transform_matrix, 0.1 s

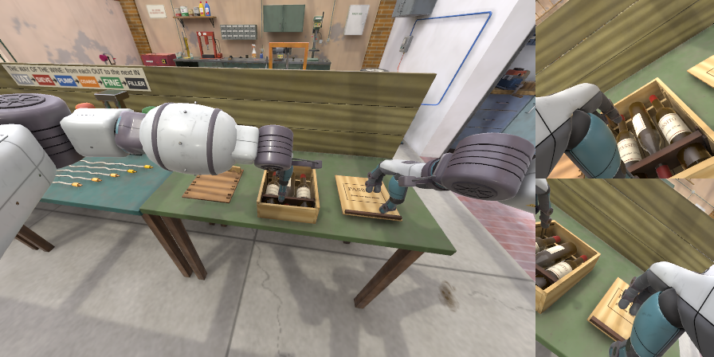R 646 -261 178, 10 1 -99, 99 10 10, 54, tips 21 21 153, 34 95 155, 9 96 154. L 712 26 148, 10 0 -99, -99 -3 -10, 75, tips 22 7 153, 21 -122 155, 9 -55 93. Base. Camera 235 11 553, 77 11 -63, 14 -99 0
right matrix: -0.096 0.990 0.103 0.646 0.995 0.096 0.012 -0.261 0.002 0.103 -0.995 0.178; gripper: 0.054; thumb: 0.021 0.021 0.153; index: 0.034 0.095 0.155; middle: 0.009 0.096 0.154
left matrix: 0.029 -0.994 0.105 0.712 -1.000 -0.030 -0.005 0.026 0.008 -0.105 -0.994 0.148; gripper: 0.075; thumb: 0.022 0.007 0.153; index: 0.021 -0.122 0.155; middle: 0.009 -0.055 0.093
base: 0.000 0.000 0.000

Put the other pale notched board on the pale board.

right matrix: -0.096 0.990 0.103 0.646 0.995 0.096 0.011 -0.261 0.001 0.103 -0.995 0.178; thumb: 0.021 0.020 0.153; index: 0.034 0.096 0.155
left matrix: 0.029 -0.994 0.105 0.727 -1.000 -0.030 -0.006 0.050 0.009 -0.105 -0.994 0.144; gripper: 0.061; thumb: 0.022 -0.003 0.153; index: 0.021 -0.111 0.154
